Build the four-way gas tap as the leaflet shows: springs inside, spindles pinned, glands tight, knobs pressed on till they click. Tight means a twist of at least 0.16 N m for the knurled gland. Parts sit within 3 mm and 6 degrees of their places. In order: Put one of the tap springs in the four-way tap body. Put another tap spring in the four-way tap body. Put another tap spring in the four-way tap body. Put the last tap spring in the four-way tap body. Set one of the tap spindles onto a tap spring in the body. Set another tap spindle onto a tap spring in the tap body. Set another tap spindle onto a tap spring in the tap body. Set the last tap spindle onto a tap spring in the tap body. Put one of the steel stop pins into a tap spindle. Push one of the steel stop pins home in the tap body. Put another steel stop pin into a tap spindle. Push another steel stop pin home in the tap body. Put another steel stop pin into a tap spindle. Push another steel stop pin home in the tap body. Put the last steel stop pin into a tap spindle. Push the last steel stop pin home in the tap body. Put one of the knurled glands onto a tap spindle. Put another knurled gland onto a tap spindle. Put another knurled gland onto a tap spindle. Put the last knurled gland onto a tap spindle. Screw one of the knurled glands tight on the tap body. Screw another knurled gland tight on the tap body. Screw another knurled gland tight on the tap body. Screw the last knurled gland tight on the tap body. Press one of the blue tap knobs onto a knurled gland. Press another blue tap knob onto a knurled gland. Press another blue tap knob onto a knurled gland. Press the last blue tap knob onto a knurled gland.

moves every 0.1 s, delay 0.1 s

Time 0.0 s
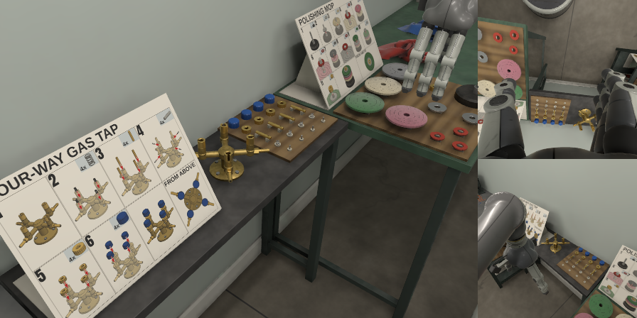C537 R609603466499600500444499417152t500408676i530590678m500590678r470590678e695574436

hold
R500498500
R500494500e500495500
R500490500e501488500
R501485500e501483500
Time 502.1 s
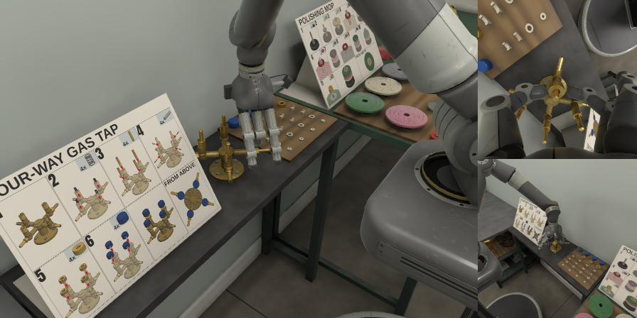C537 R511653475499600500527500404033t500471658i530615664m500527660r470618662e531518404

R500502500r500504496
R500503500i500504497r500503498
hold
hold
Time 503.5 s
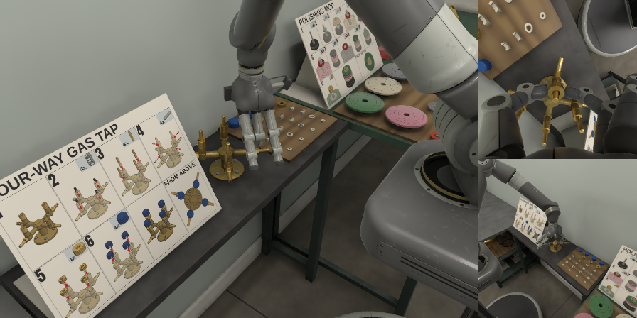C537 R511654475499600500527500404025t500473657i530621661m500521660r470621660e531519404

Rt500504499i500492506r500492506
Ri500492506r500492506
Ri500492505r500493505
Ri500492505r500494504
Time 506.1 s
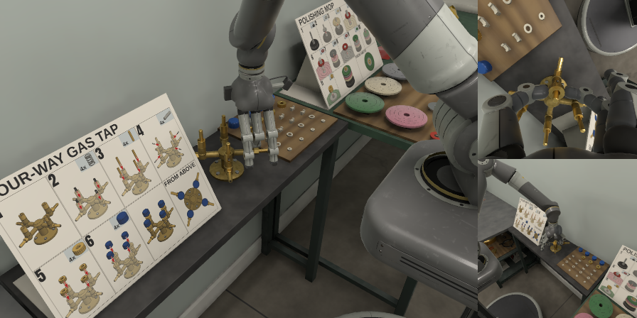C537 R511654475499600500521500402024t500474658i530595676m500521660r470595676e530519404

R500500500500514500500
R500500500500515500500
R501500500500515500500
R501500500500515500500
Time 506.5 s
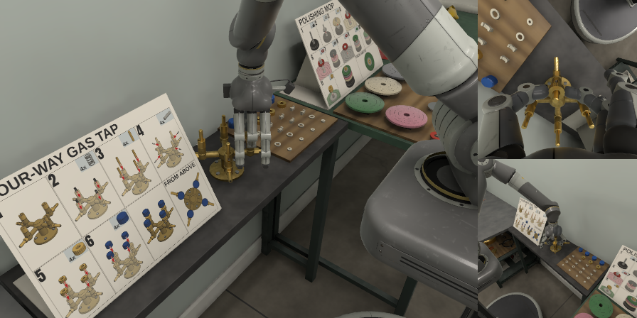C537 R511654475499600500498500400024t500474658i530595676m500521660r470595676e529520402

R500500500500515500500
R500500500500514500500
R501500500500514500500
R500500500500515500500
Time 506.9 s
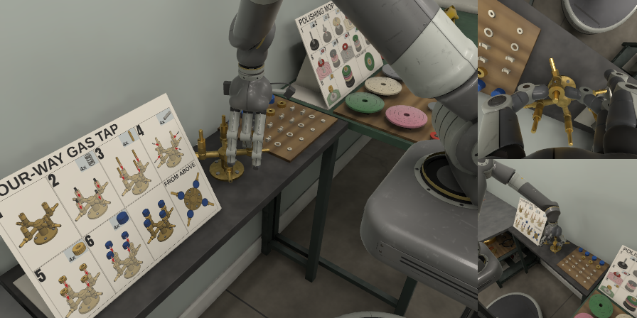C537 R511654475499600500476500403024t500473658i530595676m500521660r470598674e527521401

R499500500500498500500
hold
hold
hold
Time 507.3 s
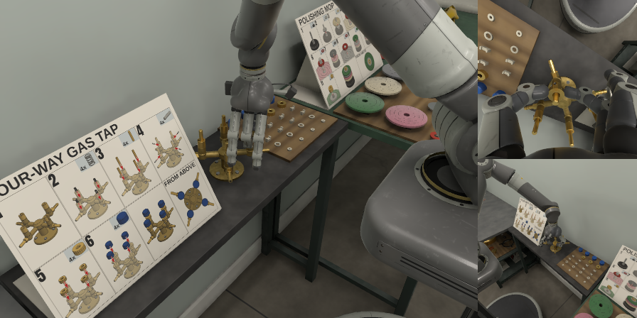C537 R511654475499600500478500402024t500474658i530595676m500521660r470596675e528521401

hold
R500500500t500503499m500496498r500499501
Rt500501500m500499500
Rt500499500m500501500r500499500
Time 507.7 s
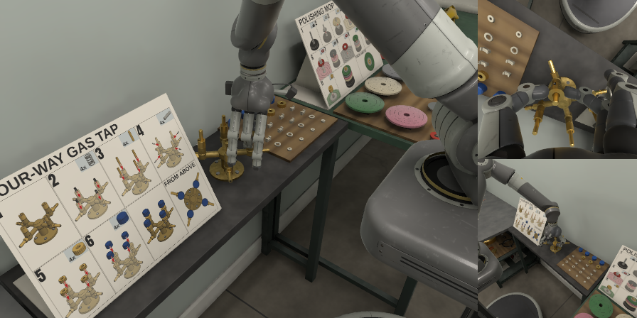C537 R511654475499600500478500402024t500473658i530595676m500521660r470596675e528521401

Rt500498500m500502500r500500499
Rt500496500m500503500
Rt500496500m500504500
Ri500502499m500504500r500501500
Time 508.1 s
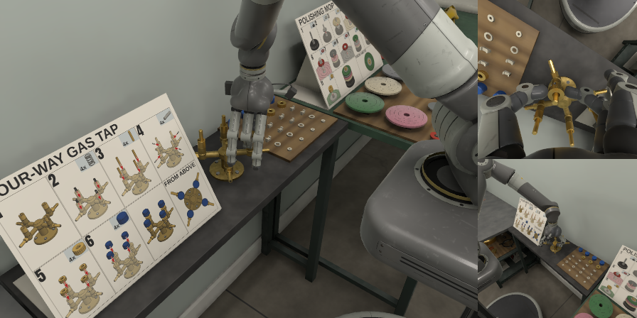C537 R511654475499600500478500402030t500470658i530595676m500524660r470596674e528521401

Rt500499500
hold
Rt500501500r500501500
hold
